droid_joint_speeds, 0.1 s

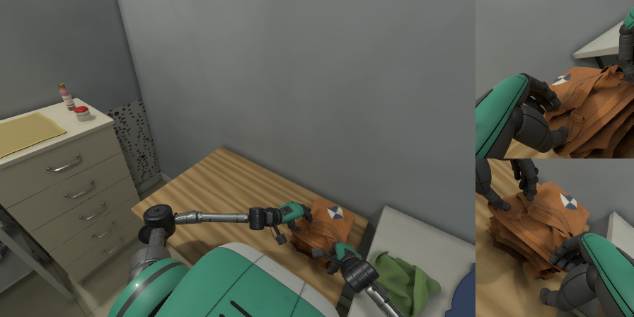R joints 93 50 -73 123 53 -75 64, 540 -71 80, 5 12 -99, 98 18 7, 42, tips 15 18 124, 21 75 126, 4 76 125, -13 76 121, -27 77 110. L joints 74 55 -63 118 29 -39 57, 613 66 92, 43 -37 -83, -79 30 -54, 33, tips 15 -23 124, 21 -71 126, 4 -71 125, -13 -72 121, -28 -74 109. Torso joints 127. Base. Camera 48 -37 812, 62 47 -63, 62 -79 3

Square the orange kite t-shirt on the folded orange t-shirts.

[0.06, -0.04, 0.04, 0.00, 0.03, -0.07, -0.01, 0.57, 0.000, 0.000, 0.000, 0.000, 0.000, 0.000, 0.000, 0.000, 0.000, 0.000, 0.000, 0.000, 0.000, 0.000, 0.000, 0.00, 0.00, 0.00, -0.01, 0.00, 0.01, 0.00, 0.59, 0.000, 0.000, 0.000, 0.000, 0.000, 0.000, 0.000, 0.000, 0.000, 0.000, 0.000, 0.000, 0.000, 0.000, 0.000, 0.000, 0.000, 0.000, 0.00]
